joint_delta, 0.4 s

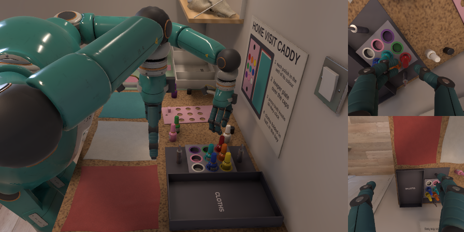R joints 99 91 -55 129 113 -98 -26, 353 -263 1051, 0 0 -100, 0 100 0, 126, tips 0 -75 146, 12 74 147, -12 74 147. L joints 108 25 -81 57 -85 83 104, 582 -12 895, 1 -2 -100, 66 75 0, 32, tips 0 25 145, 12 -24 146, -12 -24 147. Torso joints 443. Base. Camera 354 -786 1411, 7 85 -52, 100 -7 3

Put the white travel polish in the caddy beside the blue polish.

L489517497410503510440501t500500500i500499500m500500500 B500500500
